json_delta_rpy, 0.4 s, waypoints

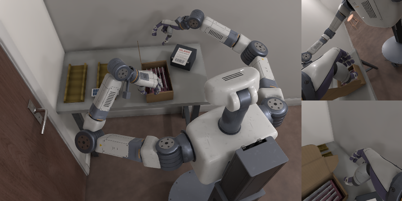R 700 -4 1006, -5 58 -81, 95 27 14, 60, tips 15 10 125, 24 85 125, 7 85 125, -10 40 66, -21 39 59. L 377 176 1036, 13 -10 -99, 29 96 -5, 30, tips 15 -25 124, 21 -69 125, 4 -69 125, -12 -70 122, -27 -72 109. Base. Camera -314 414 2049, 53 -18 -83, -38 -93 -4

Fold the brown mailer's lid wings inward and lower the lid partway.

{"right": {"position": {"x": -0.3, "y": -0.4, "z": 0.1}, "rotation": {"roll": -0.2, "pitch": -0.2, "yaw": 0.0}, "grip": 0.62, "thumb": {"thumb_x": 0.1, "thumb_y": 0.1, "thumb_z": 0.0}, "index": {"index_x": 0.0, "index_y": 0.1, "index_z": 0.0}, "middle": {"middle_x": 0.0, "middle_y": 0.1, "middle_z": 0.0}, "ring": {"ring_x": 0.0, "ring_y": 0.0, "ring_z": 0.5}, "little": {"little_x": 0.4, "little_y": 0.0, "little_z": -0.3}}, "left": {"position": {"x": 0.2, "y": -1.1, "z": 0.0}, "rotation": {"roll": 0.1, "pitch": 0.1, "yaw": 0.0}, "thumb": {"thumb_x": -0.2, "thumb_y": 0.3, "thumb_z": 0.0}, "middle": {"middle_x": 0.0, "middle_y": 0.1, "middle_z": 0.0}, "ring": {"ring_x": 0.0, "ring_y": 0.7, "ring_z": 0.0}, "little": {"little_x": 0.1, "little_y": 0.1, "little_z": 0.0}}, "base": {"forward": 0.0, "left": 0.0, "turn_left": 4.0}}
